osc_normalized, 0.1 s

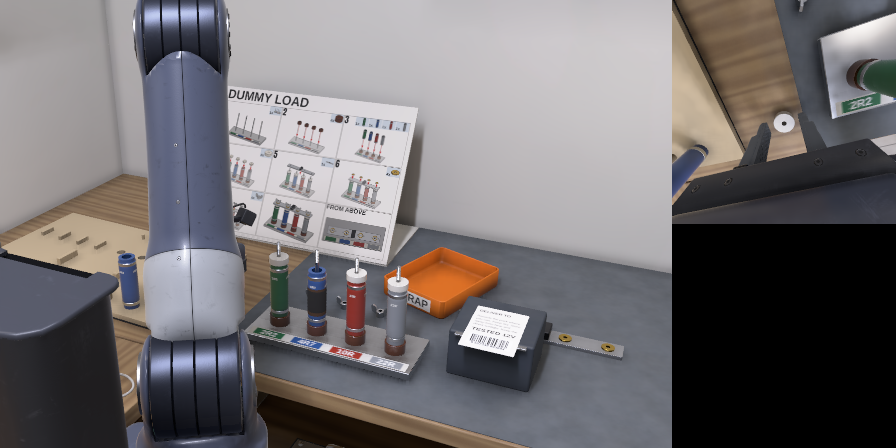R 388 200 28, 0 0 -100, 0 -100 0, 42. Camera -504 -400 652, 84 36 -41, 40 -92 1

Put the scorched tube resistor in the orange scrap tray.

[0.002, -0.009, 0.141, 0.000, 0.000, 0.000, 0.24]
